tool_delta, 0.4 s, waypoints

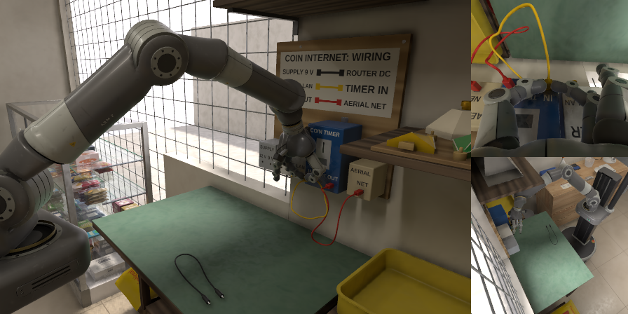R 219 342 964, 29 93 25, -66 1 75, 7, tips 0 -18 159, 30 95 176, 0 12 161, -30 94 177. Camera 1384, 0 27 96, 100 0 0

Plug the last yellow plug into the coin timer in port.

R488500505500499500493t500521486i500500500m500469477r500500500
